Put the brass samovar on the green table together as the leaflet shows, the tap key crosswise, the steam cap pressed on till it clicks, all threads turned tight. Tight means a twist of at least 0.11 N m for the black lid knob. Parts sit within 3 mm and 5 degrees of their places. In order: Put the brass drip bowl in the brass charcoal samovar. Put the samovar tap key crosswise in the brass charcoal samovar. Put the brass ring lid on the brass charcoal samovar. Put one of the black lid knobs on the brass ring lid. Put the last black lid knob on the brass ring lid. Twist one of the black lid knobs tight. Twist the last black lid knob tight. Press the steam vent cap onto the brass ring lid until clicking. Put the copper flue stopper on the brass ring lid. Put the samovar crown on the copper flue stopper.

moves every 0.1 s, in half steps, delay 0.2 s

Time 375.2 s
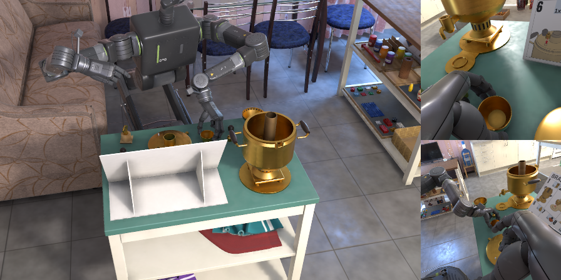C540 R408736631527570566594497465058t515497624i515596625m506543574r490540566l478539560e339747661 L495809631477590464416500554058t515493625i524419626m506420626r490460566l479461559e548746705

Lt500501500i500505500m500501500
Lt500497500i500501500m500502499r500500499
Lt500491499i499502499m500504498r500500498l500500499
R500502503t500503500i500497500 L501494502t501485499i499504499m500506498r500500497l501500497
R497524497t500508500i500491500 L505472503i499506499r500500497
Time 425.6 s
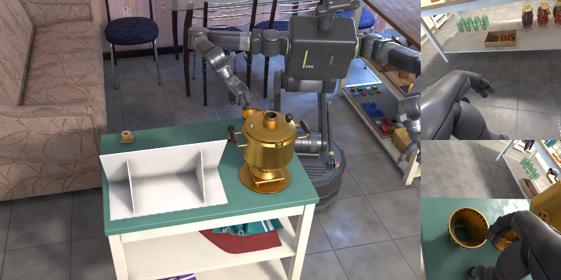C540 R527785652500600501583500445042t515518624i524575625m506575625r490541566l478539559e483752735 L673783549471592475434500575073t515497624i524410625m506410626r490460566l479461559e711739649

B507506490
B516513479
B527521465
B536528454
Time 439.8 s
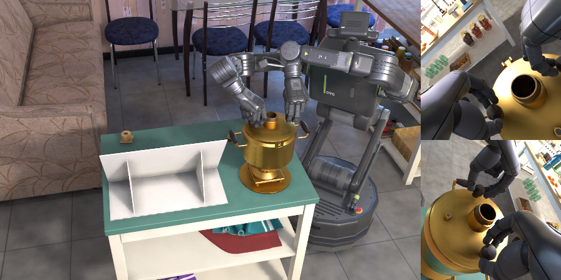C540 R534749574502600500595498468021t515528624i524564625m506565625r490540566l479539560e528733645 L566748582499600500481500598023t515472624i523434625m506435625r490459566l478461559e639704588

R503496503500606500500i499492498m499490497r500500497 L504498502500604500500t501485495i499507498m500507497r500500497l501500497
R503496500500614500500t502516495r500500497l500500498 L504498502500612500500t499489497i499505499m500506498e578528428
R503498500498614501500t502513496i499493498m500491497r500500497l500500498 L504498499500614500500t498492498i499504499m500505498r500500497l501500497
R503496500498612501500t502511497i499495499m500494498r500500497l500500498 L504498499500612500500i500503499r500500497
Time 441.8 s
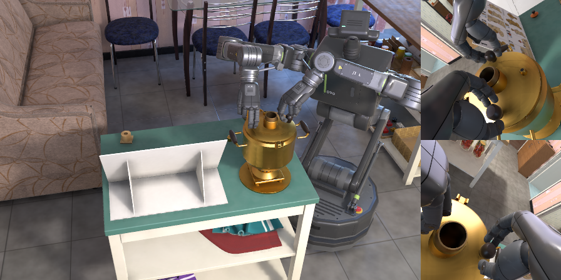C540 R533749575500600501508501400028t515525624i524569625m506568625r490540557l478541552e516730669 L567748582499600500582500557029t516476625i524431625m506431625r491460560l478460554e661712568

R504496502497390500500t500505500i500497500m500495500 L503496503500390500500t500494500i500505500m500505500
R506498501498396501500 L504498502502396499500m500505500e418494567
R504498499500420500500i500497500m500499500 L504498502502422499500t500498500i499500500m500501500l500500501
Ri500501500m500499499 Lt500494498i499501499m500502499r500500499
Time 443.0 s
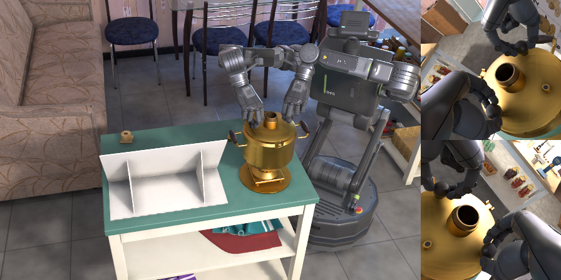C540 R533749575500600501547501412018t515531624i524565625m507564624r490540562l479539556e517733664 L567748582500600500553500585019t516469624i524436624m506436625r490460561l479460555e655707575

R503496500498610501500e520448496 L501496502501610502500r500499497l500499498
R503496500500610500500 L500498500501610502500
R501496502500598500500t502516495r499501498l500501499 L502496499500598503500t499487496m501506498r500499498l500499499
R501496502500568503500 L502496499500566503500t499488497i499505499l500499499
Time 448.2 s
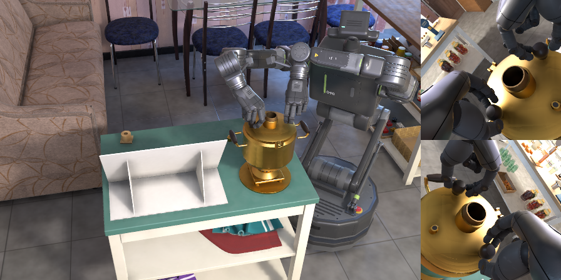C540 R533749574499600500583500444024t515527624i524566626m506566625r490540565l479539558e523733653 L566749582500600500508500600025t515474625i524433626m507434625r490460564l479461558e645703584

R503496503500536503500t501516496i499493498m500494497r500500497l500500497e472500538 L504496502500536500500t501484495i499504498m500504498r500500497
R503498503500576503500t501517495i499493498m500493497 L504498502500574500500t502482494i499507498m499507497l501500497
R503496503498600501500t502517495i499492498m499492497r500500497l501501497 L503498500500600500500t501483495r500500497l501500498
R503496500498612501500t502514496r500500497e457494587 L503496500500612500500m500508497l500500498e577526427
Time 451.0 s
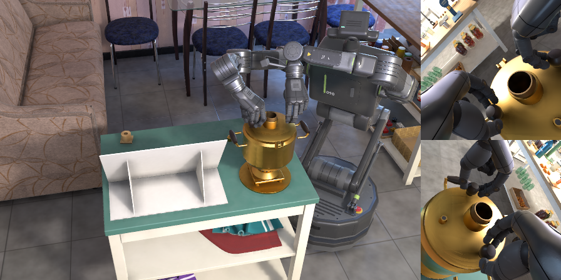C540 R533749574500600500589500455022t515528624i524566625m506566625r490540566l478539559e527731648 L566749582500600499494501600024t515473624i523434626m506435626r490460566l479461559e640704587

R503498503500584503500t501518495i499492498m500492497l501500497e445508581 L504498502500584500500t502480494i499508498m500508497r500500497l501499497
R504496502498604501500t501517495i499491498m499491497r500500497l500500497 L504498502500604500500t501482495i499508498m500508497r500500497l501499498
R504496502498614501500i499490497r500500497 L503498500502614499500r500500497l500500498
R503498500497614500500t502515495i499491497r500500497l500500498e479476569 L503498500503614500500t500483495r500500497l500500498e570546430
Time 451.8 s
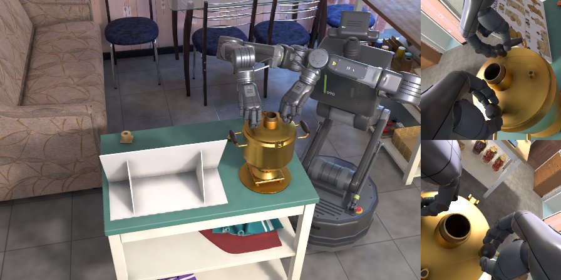C540 R533749574499600501512501401018t515531624i524564625m506564625r491540560l479540554e517728669 L567749582501600500580499560018t516469624i524437625m506436624r491460559l479460554e660713568

R502496499498604501500t501510497l500501499 L502498499501602502500i499506499
R500496500497574500500t501508498i499495499r500501499l500501499 L500498500501572502500t499486496r499499499l500499499e480542491
R500496500498538501500t500506499i499497499m500497499 L501498502501538502500t499490497i499504499m500505498
R501496502500510500500t500503500i500499500m500499500 L501498502500510500500t500496499i500501499m500501499
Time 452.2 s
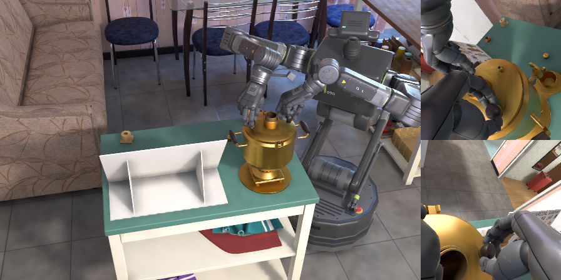C540 R534749574499600501446500416019t515530624i524564625m506564625r490541557l479541552e522718667 L567749582501600499600499496018t516470624i524437625m506436625r490459557l479459552e661727561

R501498502502488499500t500501500i500501500m500501500r500499501l500499501 L501498502502488499500t500501500i500499500m500499500r500501501l500501501
R501498502502452499500t500500499i500502500m500502500e482516522 L501498502502452499500i500499500m500499500
R501498502502418499500t500499499i500503500m500503500 L501498502500418500500t500501500i500498500m500498500
R503498503500398500500t500498500i500503500m500503500 L501496502498398501500t500502500i500498500m500497500
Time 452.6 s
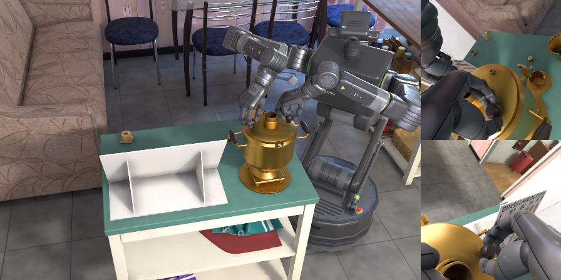C540 R534749574499600500430499429021t515528625i524564625m506564625r490541557l478541552e524717665 L567749582500600500597500475021t516471624i524436625m506435625r490458557l478458551e660729560

R500500503500390500500t500497500i500503500m500503500 L500498500500390500500t500503500i500497500m499496500e492422540
R500500500500388500500r500500502l501500501 L500498503500390500500i500499500m500498500
R503496500500388497500t500498500i500502500m500502500l500500503 L501496502497390500500t500502500i500499500r500500502l501500502
R503496500500386497500r500501504l500499503 L503498500497386500500t499502500i500499500l501502503
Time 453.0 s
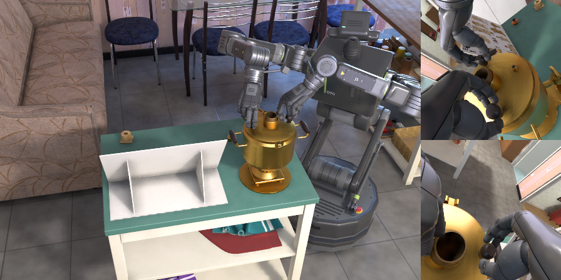C540 R534749574499600501479501402025t515527624i524567625m506567625r490541558l478541552e518725670 L567749582500600500595500531025t516473624i524434625m506432625r490459557l478459552e662717565

R503498500500386500500r500500504 L503498500500384500500i500498500m500499500r500499504l501501505e422462572
R503500500500390500500t500499500r500500504l500500502 L503498503500390500500r500500504
R506498501500392500500r500500502 L503496503499394498500r500500502l500500504
R506498501500418500500r500500502l501500502 L504498505499418498500r500500502l500500502
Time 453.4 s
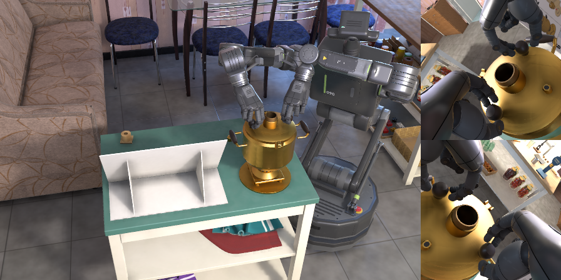C540 R533749574499600501564501423030t515525624i524570625m506570625r490541562l478540555e519732660 L566749581500600500535500594029t516476624i524432625m506431625r490459560l479461555e650705578

R506498501500458500500 L505498503500458500500r500500502
Rm501500500l500500502 L504498502r500500502l501500501
Rr500499501 Lr500500502
Rl500500501
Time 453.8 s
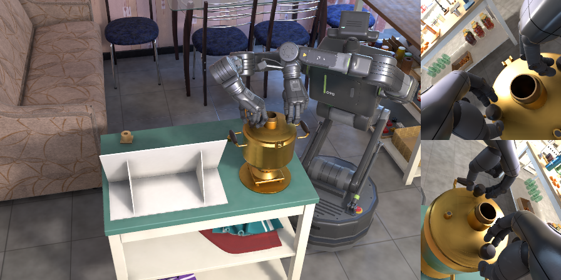C540 R533749574500600500595500469031t515524624i524570625m506570625r490541565l479540558e529732645 L566749582500600500479500598031t515476624i524431625m506430625r490459564l478461559e638705588

R504498502501500502500
Rt500502500i500498500m500498500l501499501 Lt500498500i499502500m500502500
R504498502501504502500t500504500i500495500m500495500 L504498502500504500500t500496500i499504500m500504500r500501501
R504498502500514500500 L504498502500512500500t500496500e507496497
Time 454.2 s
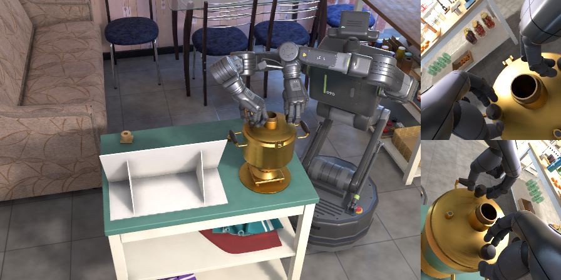C540 R533749574500600500595500470031t515524624i524570625m507570625r490540566l478540559e529731645 L566749582500600500479500598031t515476624i524431625m506430625r490459565l479461560e638705588

R501498502500544500500t500503500i500496500m500496500e466506543 L504498502500542500500t500496500i500504500m500504500
R501498502498578501500t500501500i499500500m500499500 L503498500500578500500t500496499i500501500m500501500r500500499
R503496503498602501500t501508498i499497499m499497498r500501498l500500498 L504498502501602502500t500489497i500504499m500504499r500500497l500500498
R504496502498610501500t501515496i499493498m499493497r500500497l500500497e459492585 L504498502501610502500t501483495i499507498m500507497e577526430
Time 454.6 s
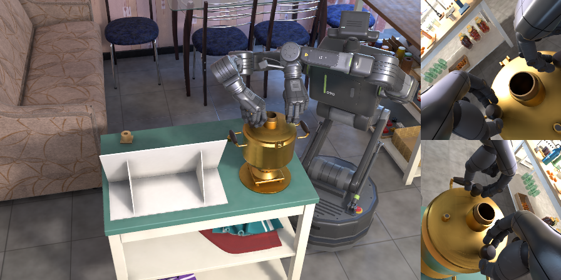C540 R533749574499600501590501457023t515527624i524565625m507565625r490540566l479539560e526732649 L566749582500600500492500600023t515472624i523435625m506434625r490460566l479461560e641704586

R503496500498612501500t502517495i499491498m499491497r500500497l501500497 L504498499500612500500t501483495i499509498m500509497r500500497l501500497
R503496500497614500500t502517495i499491498m500491497r500500497l501501497 L503496500500612500500t501483495r500500497
R503496500497612500500i499491497m500490497r500500497e504460530 L503496500501612502500i499510498m500509497r500500497l501500498e547564441
R503498500497610500500t502515495m500491497r500500497l500500498 L503498500503610500500t500485496i499508498m500508497r500500497l500500498
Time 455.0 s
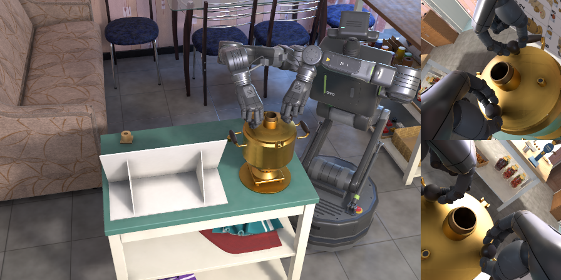C540 R533749574499600502536502407018t515531624i524564625m506565625r490540563l479539557e517730666 L567749582501600500563500577019t516469624i524435625m506435625r490460563l479461557e656709572

R503496500498610501500t501514496i499493498m500493497r500500497l500500498 L503498500503608500500t500488497i499507498m500506498r500500497l500500498
R503496500498608501500t501512497i498495499m500494498l500500498e537452463 L503498500501606502500t499490497i499505498m500505498l500500498
R503496500498580501500t501511497r500501497l500501498 L502498499501580502500t499493498i499503499m500504499r500499497l500499498
R501496502498544501500t501509498i499496499m500495499r500501498 L503498500501546502500t499495498i499502499m500503499r500499498l500500498
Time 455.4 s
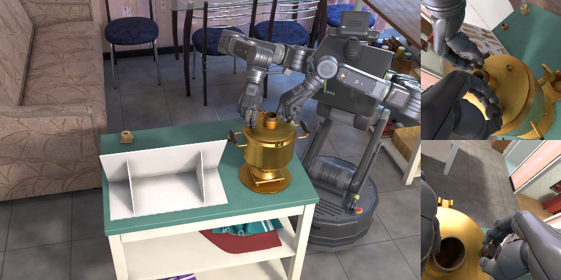C540 R534749574499600501459501409018t515530624i524563625m506564625r490540560l479540554e519722669 L567749582501600500600499510019t516469624i524436625m506435625r490460560l479461554e663722562

R501496502500514500500t501504499i500498499m500498499r499500500 L501498502500514500500t500498500i500501500m500501500r499500500l501500500
R501496502502494499500t500499500i501500500m500500499r500499502l500499501 L501498502500494500500t500499500i501500500m500500499r500501502l500500501
R501498502502460499500i500501500m500501500e485514517 L501498502500460500500t500501500i500499500m500499500e515470506
R501498502502424499500t500499500i500502500m500502500 L501498502500424500500t500501500i500498500m500498500l500500501
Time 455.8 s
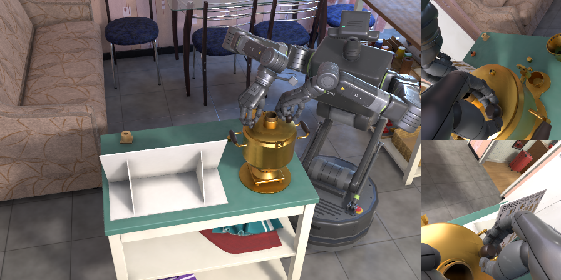C540 R534749574499600500427499431019t515529624i524563625m507564626r490541558l479541552e524717664 L567749582500600500596500472020t516470624i524435625m507435625r490460558l479460552e660729560

R503498503500400500500t500498500i500503500m500503500 L503496503497400500500t500502500i500497500m500497500
R501498502500392500500t500497500i500504500m500504500 L501498502497392500500t500504500i500496500m500495500
R500500500500390500500l500500501e482546500 L498498501500390500500t500503500
R501498502500388497500t500498500i500502500r500500503l500500502 L500498500501388502500t500503500m500499500r500500502l500500502
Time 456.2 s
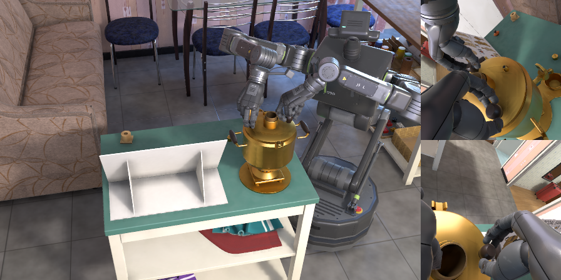C540 R534749574499600501466501406024t515527624i524566625m507567625r491540559l478540553e519723669 L567749582501600500598499518024t516472624i524433625m507433625r490461559l479460554e664720563

R503496500500388497500l501499503 L503498500498386501500l500500503e438444566
R504498499500386497500t500500501i500499500m500499500r499501506l501500505 L504496502499386498500t499499500r500499505l501501504
R503498500500388500500t500504500i500495500m500495500 L504496502499388498500t499495500i500505500m500505500r500499505l501501504
R503498500500394500500t500505500m500495500 L504498502499396498500e419490568
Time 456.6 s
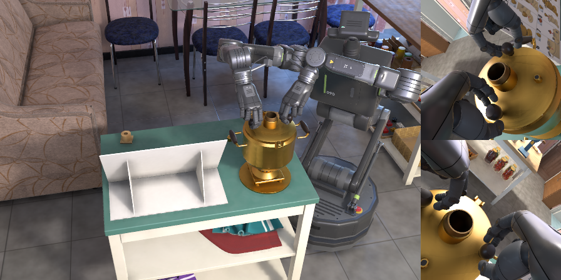C540 R533749574499600501543501410029t515525624i524569625m507569625r491539562l479539555e517731665 L566749582500600501556500583031t516476624i524430625m507430625r490461561l478460556e655707574

R506498501500414500500t500505499i499498499m500498499 L503498503499414498500t500496500i500505500m500505500
R507498502500454500500t501510498i499496499m500496498r500500498l500500499 L503496503500454500500t501497499i499500500m499500500
R504496502500500503500t501517495i499493498m499493497r500500497l500500497 L504498502500500500500t501490497i499502499m499502499r500500498l500499498
R503496503500548503500t502519494i499492498m499492497e464502550 L504498502500548500500t502486496i499505498m500505498r500500497l500500497
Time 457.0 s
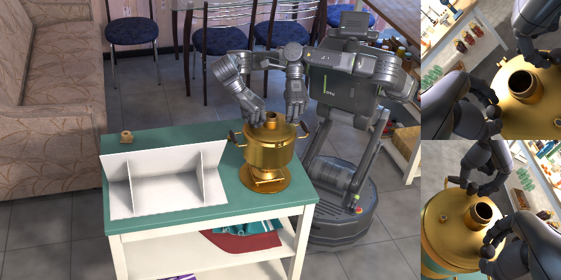C540 R533749574500600500592500462022t515528624i524565625m507565625r490540566l479539559e527732647 L566749582500600500487500599022t514472625i524435625m507435625r490460566l479461559e640704587

R503496503500584503500t502519494i499491497m499491497r500500497l501500497 L503498500500584500500t502485495i499507497m500506497l501500497
R504496502500604500500t502517494r500500497 L504498499500604500500t501484495i499508498m500507497r500500497l501500497e578512434
R504498499498612501500t502516495l501501498e463488582 L504498499500612500500r500500497
R503496500498614501500t502515495i498493498m500492497r500501497l500500498 L503496500503614500500t500483495i499508498m500507498l500500498
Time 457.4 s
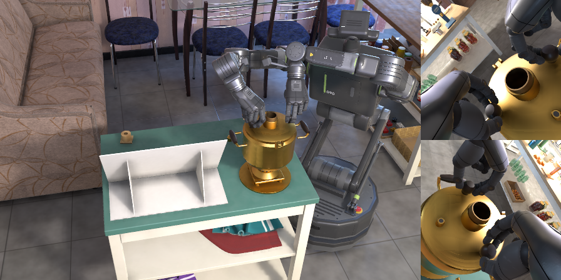C540 R533749574499600501585501447018t515531624i524564625m506564624r490540563l479539557e522732655 L566749582500600500503500600019t516469624i523435625m506435625r490460564l479461557e645704583

R503496500498612501500m500493498l500500498 L503496500503612500500r500500497l500500498
R503496500497610500500t501514496r500501497l500500498e507456525 L503498500501610502500t499483495m500508497l500500498
R503496500498610501500i499494498m500494498l500501498 L503498500501610502500t499485495m500507497r499499497l500499498e529570453
R501496502498610501500t501513497i499494499r500501498 L503498500501610502500t499487496i499507498m500506498
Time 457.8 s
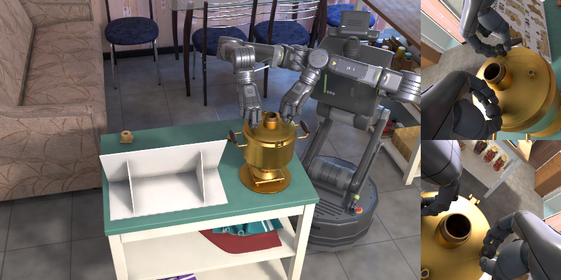C540 R534749574499600501512502401018t515530624i523563625m506564625r490541559l479540554e517728669 L567749582501600500580499560018t516469624i524436625m506436625r491460560l479461554e660712569

R501496502498602501500t500512497l500501499 L501496502501602502500t499488496i499506498l500499499
R501496502498574501500m501495498r500501499l500501499 L500498500501574502500r500499499l500499499
R501496502498540501500t500509498i499496499m500496499 L501498502501540502500t499491498i499504499m500504499
R501496502500510500500t500503499i500499499m500499499 L501496502500510500500t500497500i500501500m500501500
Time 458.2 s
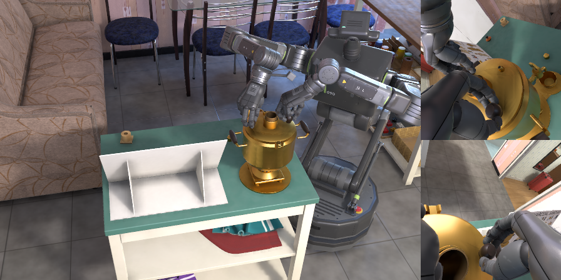C540 R534749574499600501440500420018t515530624i523564625m506564625r490542557l478541552e522718667 L567749582501600500599499488018t516469624i524436625m506435625r490459557l479460552e662726561

R501496502500488500500t501500500i500501500m499500500r500499500l500499501 L501496502500488500500t500501500i500499500m500499500r500501501l500501501
R501498502502452499500t501499500i500501500m500501500 L501498502500450500500i500499500m500499500e519470505
R501498502502418499500t500499500i500502500m500502500 L501498502500418500500t500501500i500498500m500498500
R503498503502398499500t500498500i500503500m500503500e469544528 L503498503499400498500t500502500i500498500m500497500
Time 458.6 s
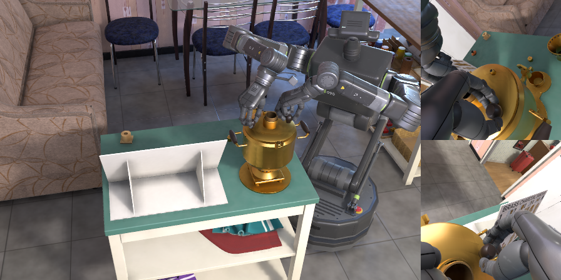C540 R534749574499600500430500429021t515529624i524564625m506565625r490542556l478541551e524716665 L567749582500600500597500475021t516471624i524435625m506435625r490459557l478459552e661728561

R501498502500392500500t500496500i500504500m500504500 L500500500499392498500i500498500m500496500
R502498499499388498500t500497500m500502500 L501498502498388501500t500503500m500498500r500500502l501500502e466426553
R503498500500386497500t500498500m500501500r500500503l501500502e494558464 L501498502498388501500t500503500i500498500r500500504
R503498500500386497500r500499504l501498503 L503496500500386500500r500501504l501501505
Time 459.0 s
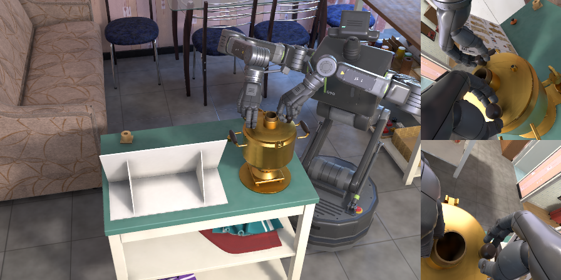C540 R534749574499600502478501402025t516527624i524567625m505567625r490541557l478541552e518724670 L567749582501600500595499530025t515472624i524433625m506432625r490460558l478460552e663716565

R503498500500384500500t499502500i500499500m501499500r500499509l501498507 L503496500500384500500t500498500i500501500m500501500r500500506l500501506
R503500500500390500500t499505500i500496500m501496500 L504498502499390498500t500495500i500504500m500505500e417480573
R504498499500398500500i500496500m501495500l500500504 L503498503499398498500
R506498501500422500500t500501500i500498500m500499500 L503498503499422498500t500499500i500499500m501500500
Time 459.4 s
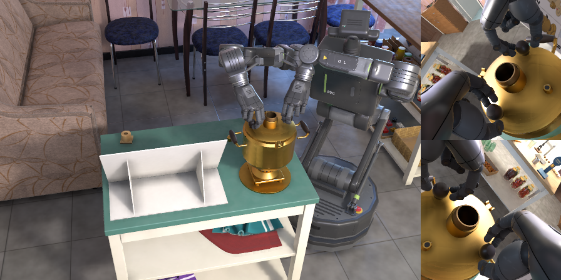C540 R533749574499600501564501424029t515525624i524569625m506569625r490540562l479539556e519733660 L567749582500600501534499594029t515475624i524431625m506431625r490461563l479461558e651704578

Rt501505498i500498499m500498499l500501500 Lt500495499i499500500m500500499l500500499
R504496502501510502500t501514496i499495499m499495498r500500497l501501498 L504498502500510500500t501489497i499504499m500503498r500500497l501500497
R503496503501556502500t502521494i499492498m499492497e460504556 L504498502500556500500t502482494i499508498m499507497e540496467
R503496503500590503500t502519494i499492498r500500497l501500497 L503496500500588500500t502483494m500507497r500500497l501499497
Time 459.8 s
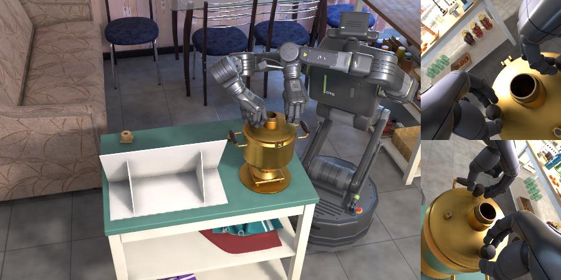C540 R533749574500600500595500468022t515528624i524565625m506565625r490540566l478539559e528732645 L566749582500600500481500598024t515472624i524433625m507434625r490460566l478461560e639704589

R504496502498606501500i499491497m500492497r500500497 L503496500502606499500t501483494i499507498m500508497r500500497l501500497e577516433
R506496501498612501500t503516495r500500497l500500498 L504498499503614500500t500486496m500508498l500500498
R504496499498612501500t503515496i499492498r500500497l500500498 L503496500501614502500t500484495r500500497l500500498e571546429
R504496499498612501500t504514496i499493498m500493498r500500497l500500498 L503496500501612502500r500500497l500500498
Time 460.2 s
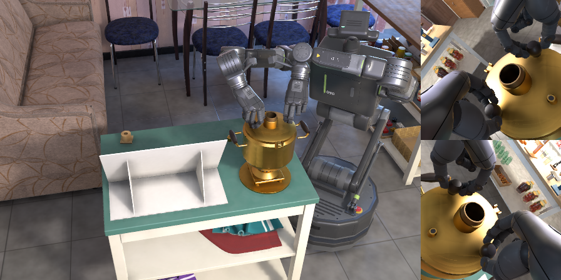C540 R533749574499600501563502423018t514531624i524564625m506564625r490540562l479539556e519733660 L567749582501600500535500594018t516468623i523436625m506435624r490460562l479460556e650704579

R503496500497612500500i499494499m500494498l500501498 L503496500501612502500l500499498
R503496500498612501500t503511497i499496499m500496499r500501497l500501498e520450499 L503498500501612502500t500485495i500506498r500499498l500499498
R503496500498612501500t503510498l500501498 L502496499501610502500t500486496i500505499m500506498e501572466
R503496500500600503500t503508498i499497499m500497499 L501496502501598502500l500499499
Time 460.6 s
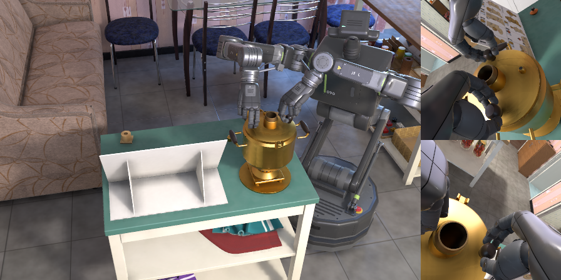C540 R534749574499600501499501400018t514531624i524564625m506564625r490540559l479540554e517727669 L567749582501600500587499549018t516469624i523436624m506436625r490460559l479460553e662716566

R501494502500566503500t503507498r499501499l500501499 L501496502501566502500r499499499l500499499
R500496500500532503500t502505499i499498499m500498499 L501498502503532500500t499490497i499503499m500504498r500499499
R501496502500506503500t500501500i500499500m500499500r500500501 L501496502500504500500t500498500i500501500m500501500r500500501l500501500
R501496502501482502500t499500500i500501500m500501500r501499501l500499501 L501496502500480500500t500501500i500499500m500499500r500501501
